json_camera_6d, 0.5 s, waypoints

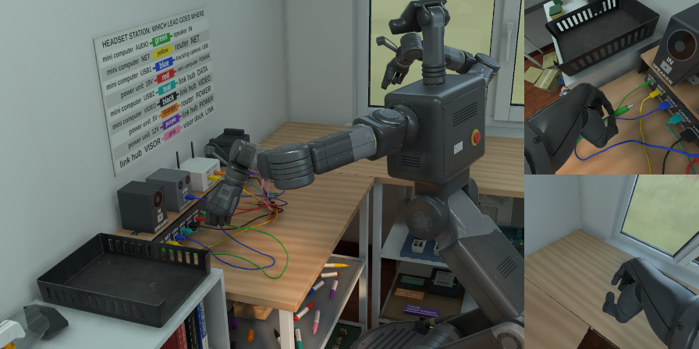R 436 -311 2220, -35 83 43, 20 -39 90, 6, tips 18 32 107, 18 63 107, 7 44 74, -10 40 66, -21 39 59. L -135 135 1751, -15 69 70, 44 -59 67, 0, tips 16 -38 107, 19 -52 108, 7 -44 67, -10 -42 59, -22 -41 54. Base. Camera 907, -6 -92 -38
{"right": {"position": [0.436, -0.311, 2.220], "rotation": [-0.915, -0.402, 0.027, 0.197, -0.389, 0.900], "gripper": 0.006, "thumb": [0.018, 0.032, 0.107], "index": [0.018, 0.063, 0.107], "middle": [0.007, 0.044, 0.074], "ring": [-0.010, 0.040, 0.066], "little": [-0.021, 0.039, 0.059]}, "left": {"position": [-0.135, 0.135, 1.751], "rotation": [-0.884, -0.412, 0.222, 0.444, -0.589, 0.675], "gripper": 0.000, "thumb": [0.016, -0.038, 0.107], "index": [0.019, -0.052, 0.108], "middle": [0.007, -0.044, 0.067], "ring": [-0.010, -0.042, 0.059], "little": [-0.022, -0.041, 0.054]}, "base": [0.000, 0.000, 0.000]}

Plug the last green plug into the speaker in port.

{"right": {"position": [0.435, -0.311, 2.221], "rotation": [-0.916, -0.401, 0.027, 0.197, -0.388, 0.900], "gripper": 0.006, "thumb": [0.018, 0.032, 0.107], "index": [0.018, 0.063, 0.107], "middle": [0.007, 0.044, 0.074], "ring": [-0.010, 0.040, 0.065], "little": [-0.021, 0.039, 0.059]}, "left": {"position": [-0.232, 0.153, 1.762], "rotation": [-0.899, -0.407, 0.164, 0.400, -0.605, 0.688], "gripper": 0.000, "thumb": [0.020, -0.051, 0.099], "index": [0.022, -0.039, 0.100], "middle": [0.007, -0.044, 0.068], "ring": [-0.010, -0.042, 0.060], "little": [-0.022, -0.041, 0.055]}, "base": [0.000, 0.000, 0.000]}
